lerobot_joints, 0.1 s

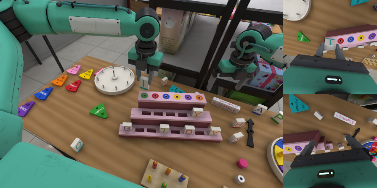R joints 95 37 -92 93 -86 91 -141, 626 -178 983, 0 0 -100, 30 -95 0, 110. L joints 108 38 -100 111 102 -87 67, 523 138 1027, 1 2 -100, -9 -100 -2, 37. Torso joints 601. Base. Camera 131 24 1391, 64 21 -74, 31 -95 0
{"right_j1.pos": 94.7, "right_j2.pos": 36.9, "right_j3.pos": -91.9, "right_j4.pos": 93.4, "right_j5.pos": -86.4, "right_j6.pos": 90.9, "right_j7.pos": -141.3, "right_grip.pos": 100, "left_j1.pos": 107.7, "left_j2.pos": 37.9, "left_j3.pos": -99.9, "left_j4.pos": 111.4, "left_j5.pos": 102.5, "left_j6.pos": -86.8, "left_j7.pos": 66.6, "left_grip.pos": 33, "t1.pos": 601.4, "forward.pos": 0.0, "left.pos": 0.0, "turn_left.pos": 0.0}

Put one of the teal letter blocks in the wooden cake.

{"right_j1.pos": 94.7, "right_j2.pos": 36.9, "right_j3.pos": -91.9, "right_j4.pos": 93.4, "right_j5.pos": -86.4, "right_j6.pos": 90.9, "right_j7.pos": -141.3, "right_grip.pos": 100, "left_j1.pos": 108.6, "left_j2.pos": 38.6, "left_j3.pos": -99.2, "left_j4.pos": 119.8, "left_j5.pos": 103.1, "left_j6.pos": -86.0, "left_j7.pos": 80.5, "left_grip.pos": 25, "t1.pos": 601.5, "forward.pos": 0.1, "left.pos": 0.1, "turn_left.pos": 0.0}
